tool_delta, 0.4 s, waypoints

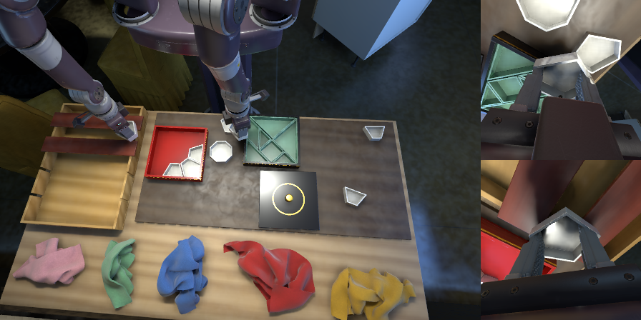R -421 756 390, 0 100 0, -66 0 75, 48. L -27 749 386, 1 100 0, -31 0 95, 47. Base. Camera 1645, -3 94 34, 100 3 0

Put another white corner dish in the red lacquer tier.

R500500500500500500506 L606524500500501584507 B500500500
